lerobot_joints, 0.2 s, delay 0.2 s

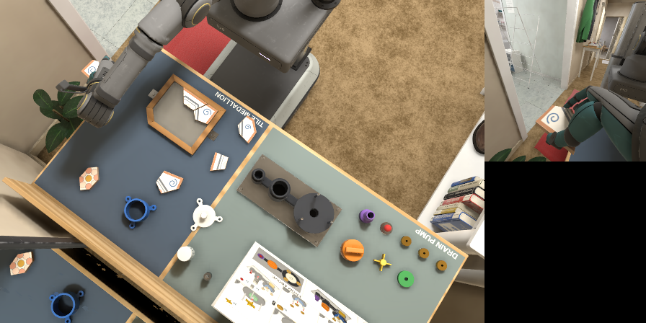R joints 5 59 -5 54 145 -100 4, 500 -209 62, 6 -62 -78, -100 -9 0, 34, tips 13 7 104, 12 70 105, 5 38 52. Torso joints 513. Base. Camera 644 366 1075, -16 -12 -98, -58 82 0
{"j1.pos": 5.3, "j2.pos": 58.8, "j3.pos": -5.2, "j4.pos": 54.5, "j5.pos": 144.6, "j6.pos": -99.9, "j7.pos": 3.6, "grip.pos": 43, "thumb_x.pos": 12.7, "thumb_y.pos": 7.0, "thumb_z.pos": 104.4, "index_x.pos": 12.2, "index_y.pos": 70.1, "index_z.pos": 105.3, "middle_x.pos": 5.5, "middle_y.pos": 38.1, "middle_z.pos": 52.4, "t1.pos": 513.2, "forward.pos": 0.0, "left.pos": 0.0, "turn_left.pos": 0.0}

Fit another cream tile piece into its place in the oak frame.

{"j1.pos": 0.8, "j2.pos": 49.9, "j3.pos": -3.7, "j4.pos": 70.3, "j5.pos": 140.6, "j6.pos": -91.5, "j7.pos": 4.7, "grip.pos": 24, "thumb_x.pos": 13.1, "thumb_y.pos": 18.2, "thumb_z.pos": 103.6, "index_x.pos": 13.1, "index_y.pos": 59.0, "index_z.pos": 104.4, "middle_x.pos": 5.5, "middle_y.pos": 38.1, "middle_z.pos": 52.3, "t1.pos": 513.2, "forward.pos": 0.0, "left.pos": 0.0, "turn_left.pos": 0.0}
